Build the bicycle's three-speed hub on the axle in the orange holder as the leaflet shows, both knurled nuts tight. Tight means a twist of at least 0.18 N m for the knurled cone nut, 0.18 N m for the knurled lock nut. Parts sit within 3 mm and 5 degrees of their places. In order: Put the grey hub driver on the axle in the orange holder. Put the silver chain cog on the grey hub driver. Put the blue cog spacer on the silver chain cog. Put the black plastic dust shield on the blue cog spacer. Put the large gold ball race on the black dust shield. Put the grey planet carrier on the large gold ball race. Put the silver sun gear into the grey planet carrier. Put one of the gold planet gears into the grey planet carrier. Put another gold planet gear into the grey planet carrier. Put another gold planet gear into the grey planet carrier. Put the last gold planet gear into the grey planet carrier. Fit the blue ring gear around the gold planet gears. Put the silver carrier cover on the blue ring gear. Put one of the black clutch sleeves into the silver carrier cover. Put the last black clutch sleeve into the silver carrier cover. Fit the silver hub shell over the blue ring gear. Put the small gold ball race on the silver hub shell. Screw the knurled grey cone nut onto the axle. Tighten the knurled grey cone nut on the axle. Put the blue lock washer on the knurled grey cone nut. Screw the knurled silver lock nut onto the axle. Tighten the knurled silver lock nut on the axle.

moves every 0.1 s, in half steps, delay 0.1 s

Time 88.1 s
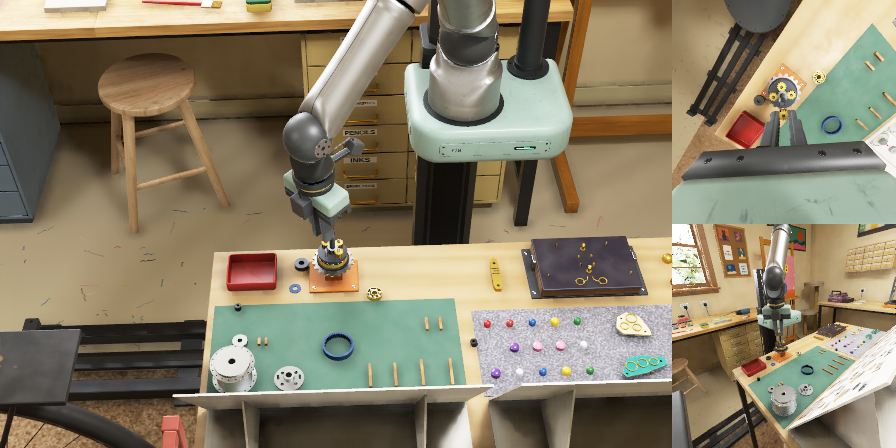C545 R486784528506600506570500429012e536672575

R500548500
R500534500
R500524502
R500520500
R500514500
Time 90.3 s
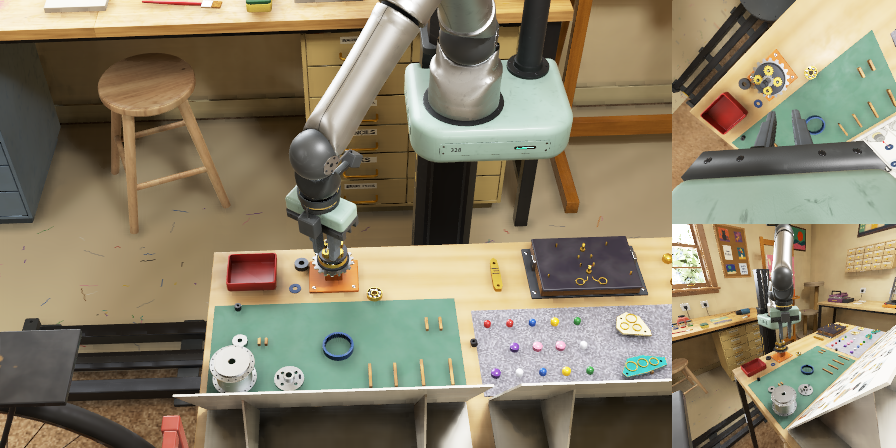C545 R488785516504600505587499451037e535676570

R514552409494430501500
R512552417493432503500
R510554437493442503500
R508554459494456501500
R502544480496470501500
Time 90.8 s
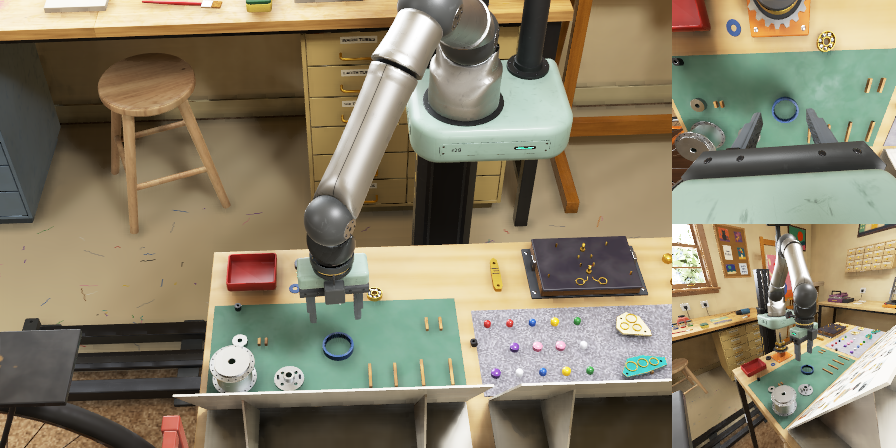C545 R492799494501600502599499512063e530690558

R499530494498482502500
R500514498
R500504500500498500500
hold
hold
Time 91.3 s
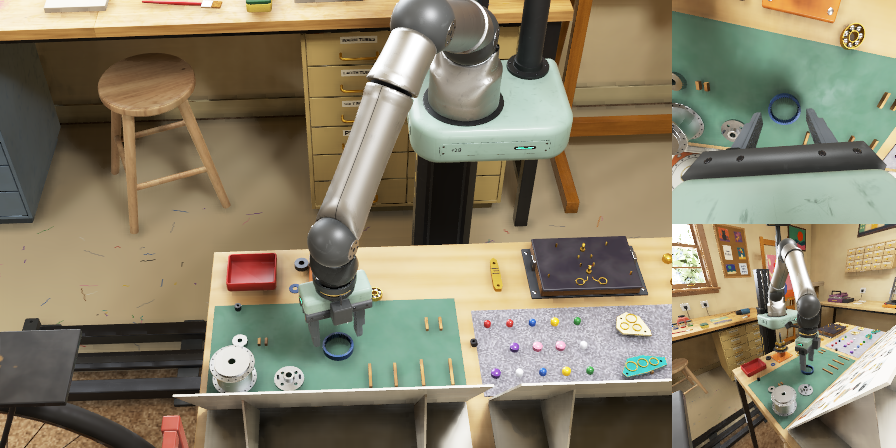C545 R492806491500600500596500528063e528694555

hold
R502514500
R502528500
R500530500
R498522500
R500516500
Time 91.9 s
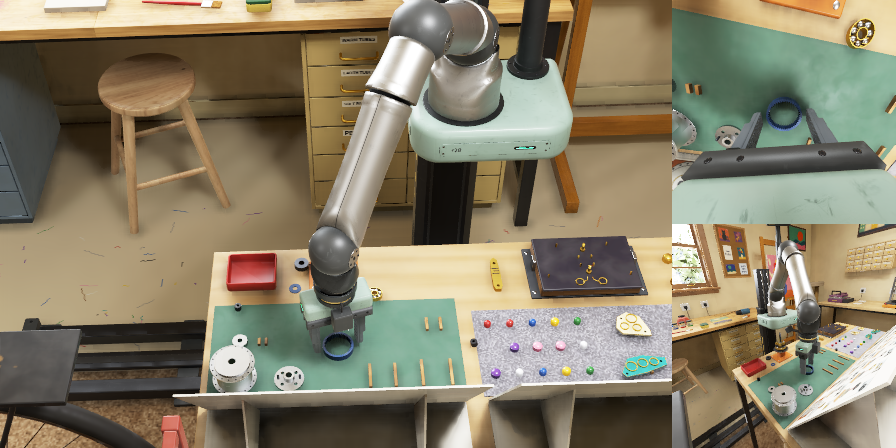C545 R492811491500600500596500528063e527697554

R500510498
hold
hold
R500500500500500500484
hold
